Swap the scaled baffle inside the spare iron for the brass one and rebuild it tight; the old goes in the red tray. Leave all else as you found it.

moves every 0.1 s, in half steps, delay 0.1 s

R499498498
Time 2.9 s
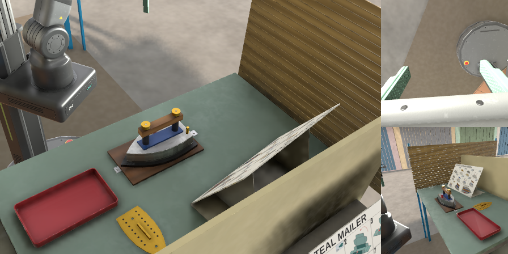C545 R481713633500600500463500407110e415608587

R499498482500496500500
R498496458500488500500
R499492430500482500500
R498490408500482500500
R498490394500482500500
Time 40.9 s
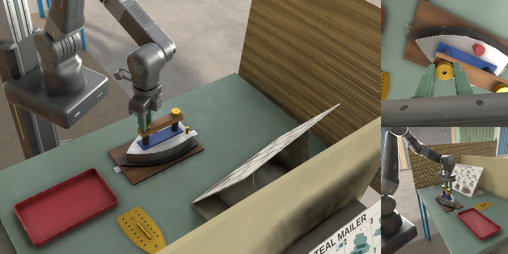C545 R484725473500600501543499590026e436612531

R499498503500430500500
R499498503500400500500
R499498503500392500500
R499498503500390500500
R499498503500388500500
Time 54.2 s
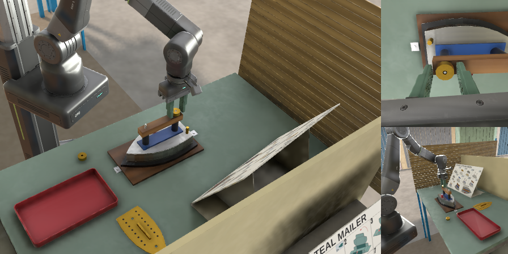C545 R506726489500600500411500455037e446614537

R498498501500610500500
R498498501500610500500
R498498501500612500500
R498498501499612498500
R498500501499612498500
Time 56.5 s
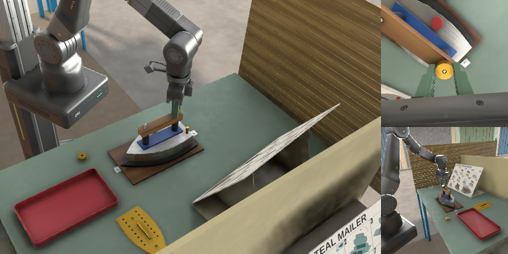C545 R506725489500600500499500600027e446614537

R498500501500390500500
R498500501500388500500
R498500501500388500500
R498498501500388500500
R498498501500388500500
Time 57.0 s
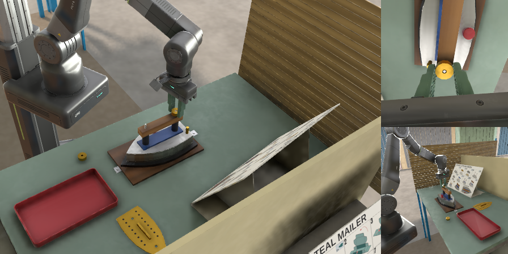C545 R506725490500600500413500550027e446614537

R498498501500390500500
R498498501500390500500
R500498500500388500500
R500498500500388500500
R500498500500390500500
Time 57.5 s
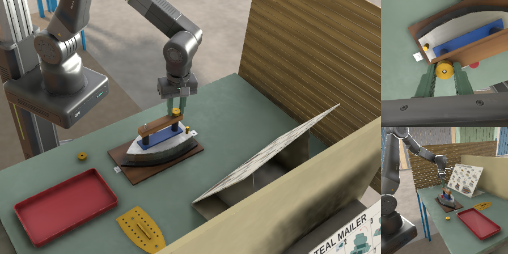C545 R506725490500600500413500451027e446614537

R500498500500390500500
R500498500500388500500
R500498500500388500500
R500498500500388500500
R501498502500388500500
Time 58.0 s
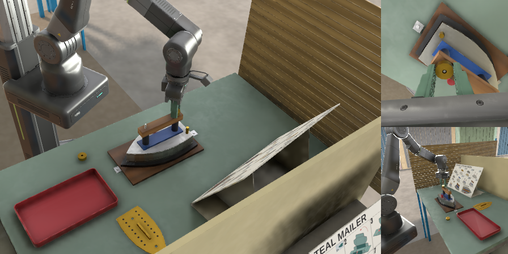C545 R506725489500600500498500400027e446614537

R501498502500390500500
R501498502500390500500
R501498502502388499500
R501498502502388499500
R499498503500390500500
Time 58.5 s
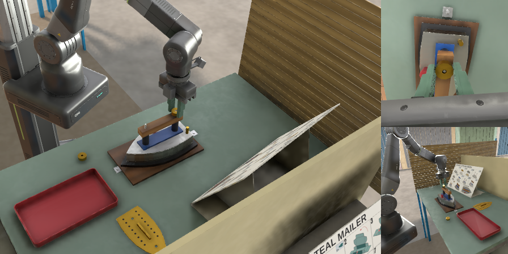C545 R506725489500600500585500448027e446614537

R499498503500390500500
R499498503500388500500
R499498503500388500500
R499498503500388500500
R499498503500396500500
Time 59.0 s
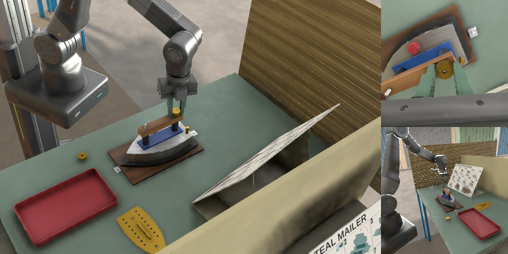C545 R506725489500600500588500547027e446614537

R499498503500436500500
R499498503500476500500
hold
hold
R499498503500502500511
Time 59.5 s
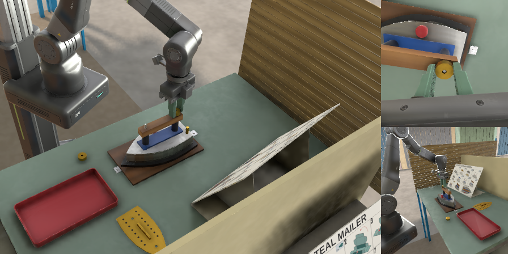C545 R506725489500600500563500577027e446614537

hold
hold
hold
R496498500500508500500
R496500500500546500500
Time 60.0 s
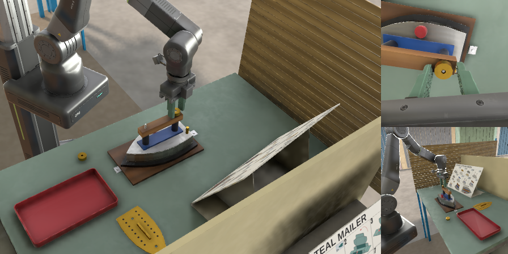C545 R506725490500600500565500576038e446614537

R498500501500588500500
R498498501500608500500
R498498501500610500500
R498498501500610500500
R498500501500610500500
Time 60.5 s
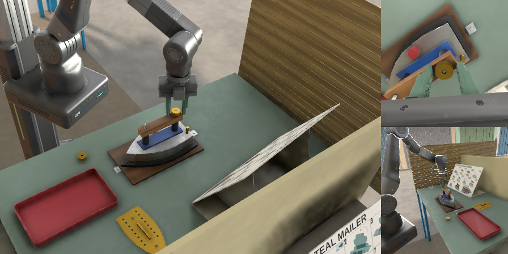C545 R506725489500600500600500493038e446614537

R498500501500612500500
R498498501500612500500
R498498501500610500500
R498498501500610500500
R498500501500612500500
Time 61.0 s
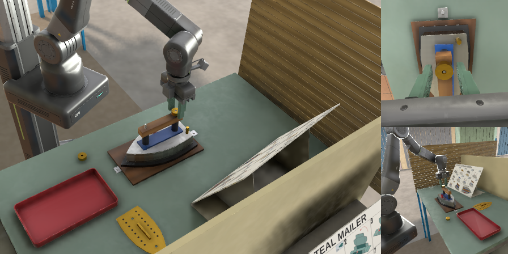C545 R506725489500600500544500410038e446614537

R498500501500612500500
R498498501500610500500
R498498501500610500500
R498498501500612500500
R498500501500612500500
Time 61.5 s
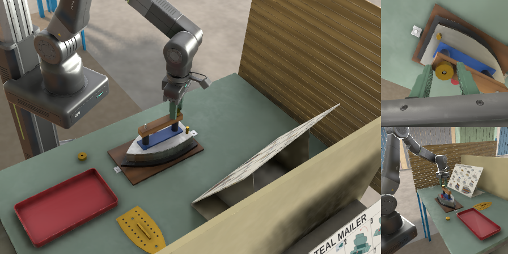C545 R506725489500600500445500416038e446614537

R498500501500610500500
R497498504500610500500
R497498504500612500500
R498498501500612500500
R498500501500610500500
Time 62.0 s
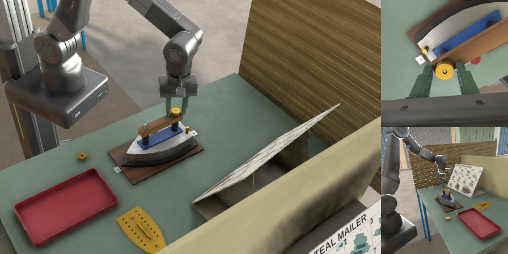C545 R506725490500600500400500505038e446614537

R498500501500610500500
R498498501499612498500
R498498501499612498500
R498498501500610500500
R498498501500610500500
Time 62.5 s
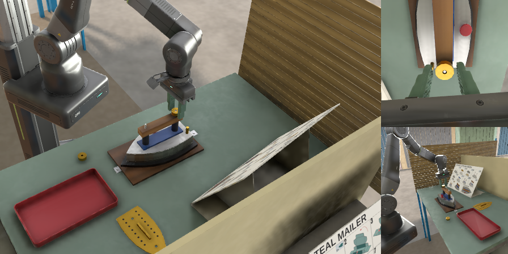C545 R506725489500600500453500588038e446614537

R498500501500612500500
R496500502500604500500
R498498501500564500500
R498498501500524500500
hold
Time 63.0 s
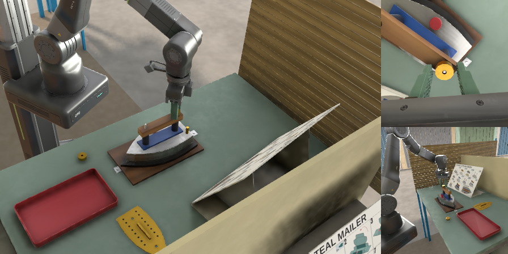C545 R506725489500600500522500597038e446614537

hold
R498498501500498500463
hold
hold
hold
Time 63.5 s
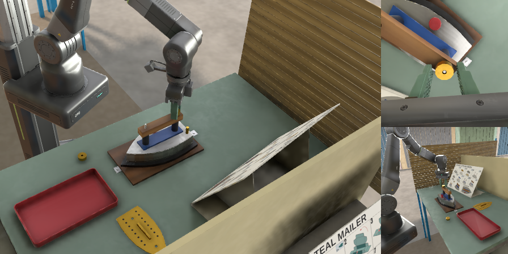C545 R506725489500600500522500598036e446614537

hold
hold
R498498501500494500500
R498498501500454500500
R498498501500412500500
R498498501500392500500
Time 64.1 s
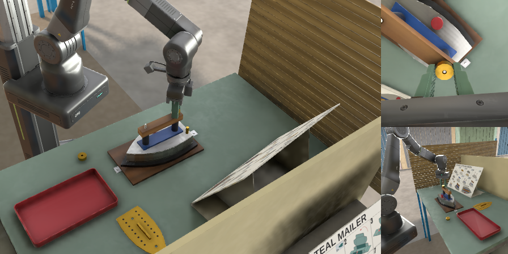C545 R506725489500600500499500600027e446614537

R498498501500390500500
R498498501500390500500
R498498501500388500500
R498498501500388500500
R498498501500388500500
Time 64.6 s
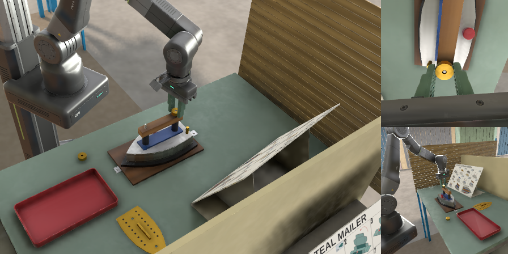C545 R506725490500600500413500550027e446614537

R498498501500390500500
R498498501500390500500
R500498500500388500500
R500498500500388500500
R500498500500388500500
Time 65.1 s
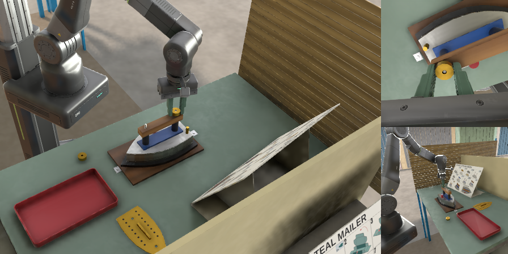C545 R506725490500600500413500451027e446614537

R500498500500390500500
R500498500500390500500
R500498500500388500500
R500498500500388500500
R500498500500388500500
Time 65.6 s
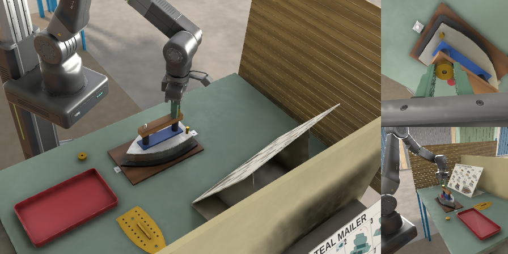C545 R506725489500600500498500400027e446614537

R501498502500388500500
R501498502500390500500
R501498502500390500500
R499498503500388500500
R499498503500388500500
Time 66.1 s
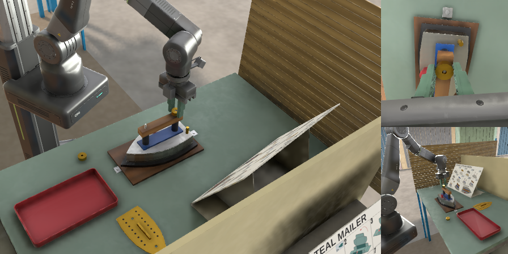C545 R506725489500600500585500448027e446614537

R499498503500390500500
R499498503500390500500
R499498503500388500500
R499498503500388500500
R499498503500396500500
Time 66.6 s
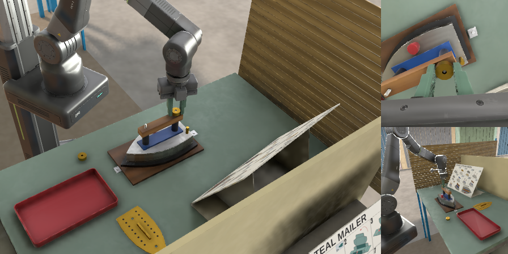C545 R506725489500600500588500547027e446614537

R499498503500434500500
hold
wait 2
R498498501500500500510
hold
hold
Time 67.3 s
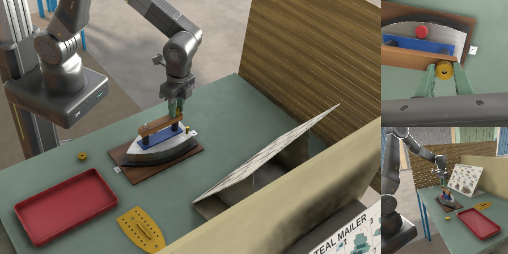C545 R506725489500600500563500578027e446614537

hold
hold
hold
R498498501500526500500
R498498501500570500500
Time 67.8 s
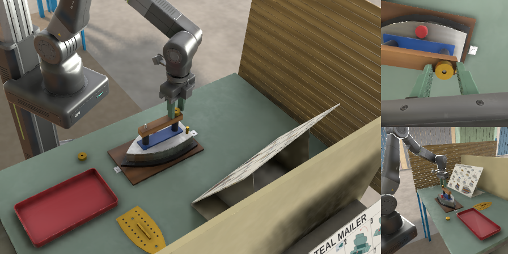C545 R506725489500600500569500573037e446614537

R498498501500600500500
R496498502500610500500
R496498502500610500500
R498500501500610500500
R499500503500612500500
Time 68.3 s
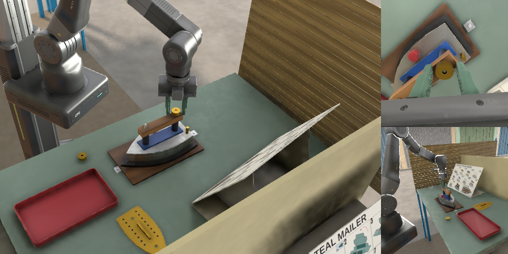C545 R506725489500600500598500483037e446614537

R499498503500612500500
R498498501500610500500
R498498501500610500500
R498498501500612500500
R498498501500612500500
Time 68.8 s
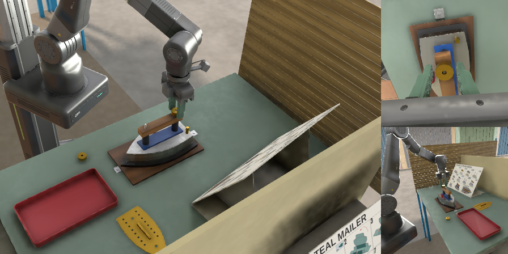C545 R506725490500600500535500406037e446614537

R498498501500612500500
R498500501500610500500
R498500501500610500500
R498498501500612500500
R498498501500612500500
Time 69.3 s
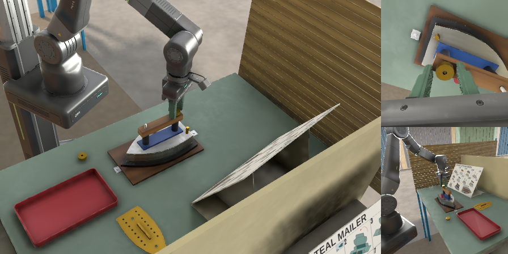C545 R506725489500600500437499423037e446614537

R498498501500610500500
R498498501500610500500
R498498501499612498500
R498500501499612498500
R496498502500610500500
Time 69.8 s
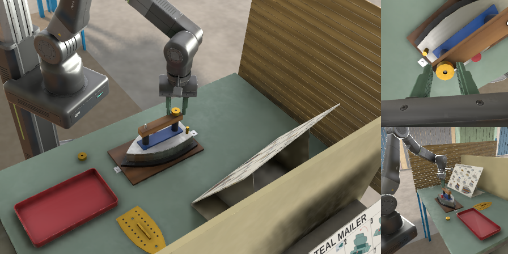C545 R506725489500600500401500515037e446614537

R496498502500610500500
R498498501499612498500
R498500501499612498500
R498498501500610500500
R498498501500610500500
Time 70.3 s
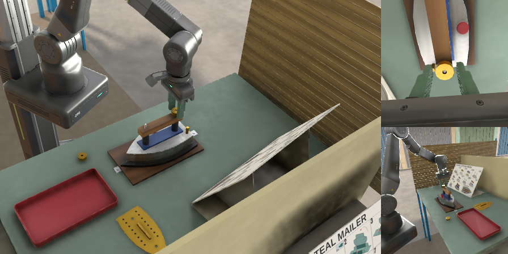C545 R506725489500600500463500593037e446614537

R498498501500612500500
R498500501500588500500
R498500501500542500500
hold
R498498501499500498500
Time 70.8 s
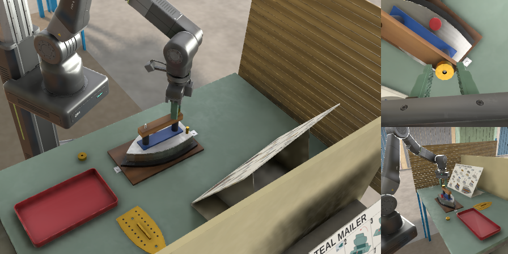C545 R506725489500600500522500597037e446614537

hold
hold
R498498501500500500463
hold
hold
hold
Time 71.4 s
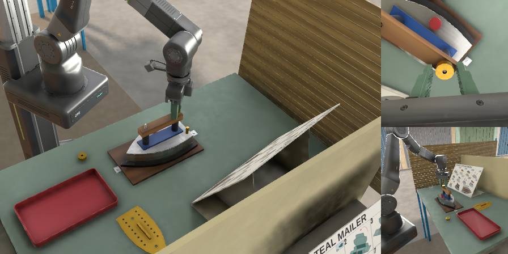C545 R506725489500600500522500598026e446614537

hold
hold
R498498501500474500500
R496498502500430500500
R498498501500400500500
R498498501500392500500
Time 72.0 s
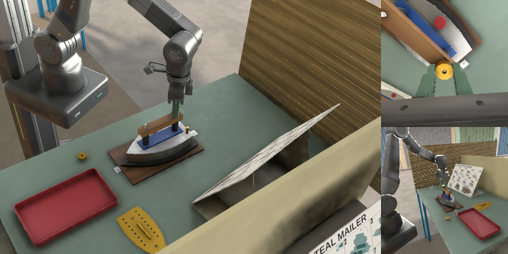C545 R506725489500600500488500599025e446614537

R498498501500390500500
R498498501500388500500
R498498501500388500500
R498498501500388500500
R498498501500390500500
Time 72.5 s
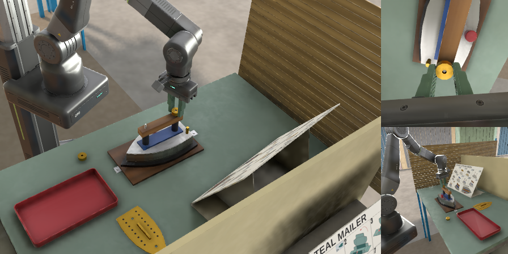C545 R506725490500600500409500541025e446614537

R498498501500390500500
R498498501500388500500
R500498500500388500500
R500498500500388500500
R500498500500388500500
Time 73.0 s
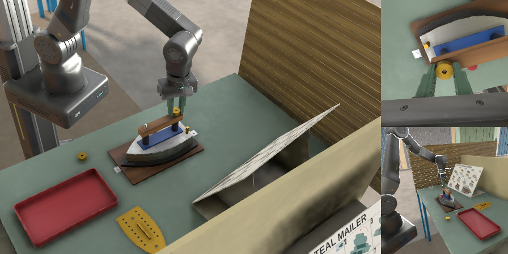C545 R506725490500600500418500442025e446614537

R500498500500390500500
R500498500500390500500
R500498500500388500500
R501498502500388500500
R501498502500390500500
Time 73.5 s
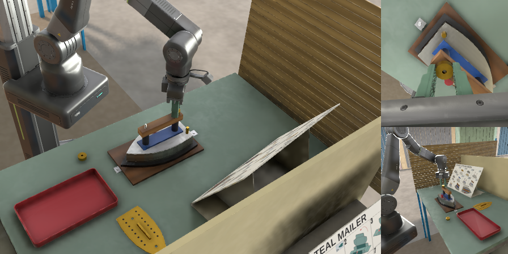C545 R506725489500600500509500400025e446614537

R501498502500390500500
R501498502500388500500
R501498502500388500500
R499498503500388500500
R499498503502388499500
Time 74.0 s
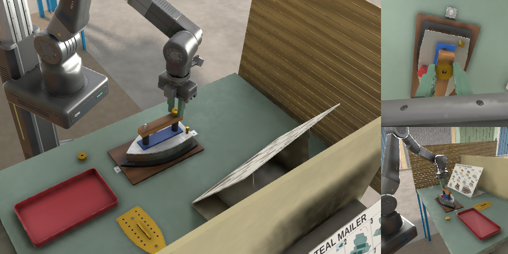C545 R506725489500600500590500457025e446614537

R499498503502390499500
R499498503500390500500
R499498503500388500500
R499498503500388500500
R499498503500414500500
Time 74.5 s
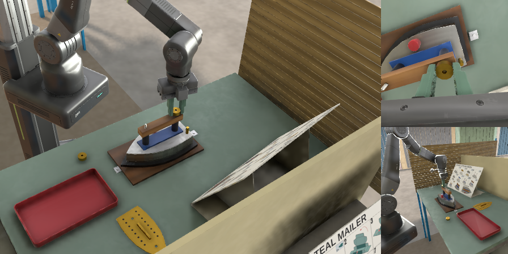C545 R506725489500600500583500556025e446614537

R499498503500458500500
hold
hold
R499498503500500500512
hold
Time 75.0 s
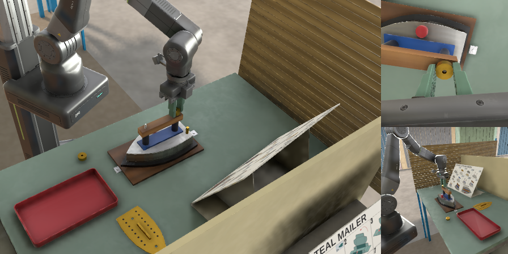C545 R506725489500600500563500577025e446614537

hold
hold
R496498502500508500500
R496498500500546500500
R497498499500588500500
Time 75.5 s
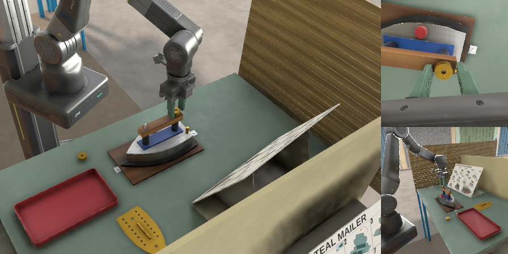C545 R506725490500600500574500568037e446614537

R498498501500608500500
R498500501500612500500
R498500501500612500500
R498498501500610500500
R498498501500610500500
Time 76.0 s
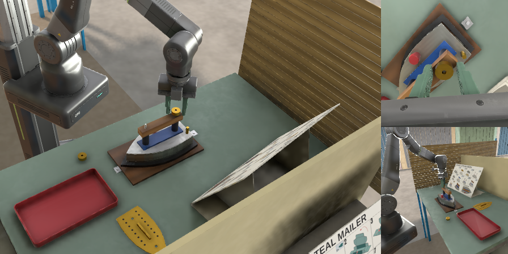C545 R506725489500600500596500472037e446614537

R498498501500612500500
R498498501500612500500
R498498501500610500500
R498498501500610500500
R498500501500612500500
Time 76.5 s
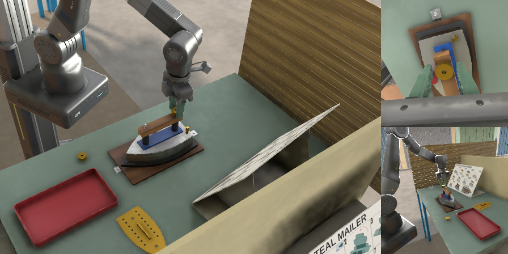C545 R506725489500600500525500403037e446614537

R498500501500612500500
R499498503500610500500
R497498504500610500500
R496498502500612500500
R498498501500612500500
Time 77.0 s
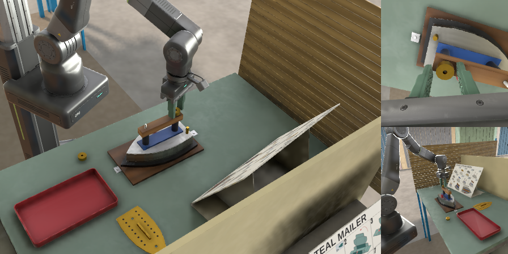C545 R506725490500600500429500430037e446614537

R498498501500610500500
R498500501500610500500
R498498501500610500500
R498498501500612500500
R498498501500612500500
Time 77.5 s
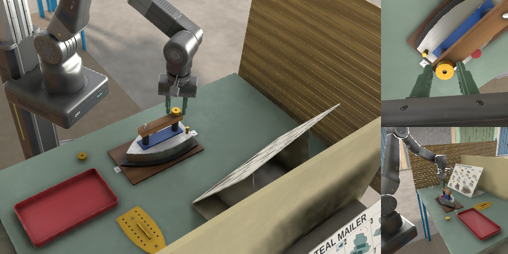C545 R506725490500600500403500525037e446614537

R498500501500610500500
R498498501499610498500
R498498501499612498500
R498498501500612500500
R498500501500610500500
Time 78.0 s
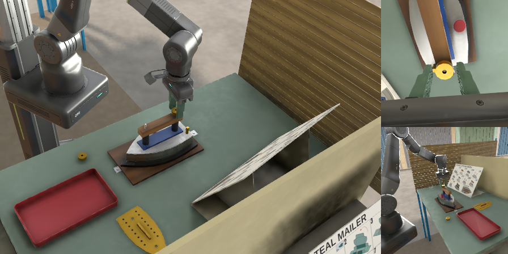C545 R506725489500600500473500596037e446614537

R498498501500602500500
R498498501500566500500
R498498501
hold
hold
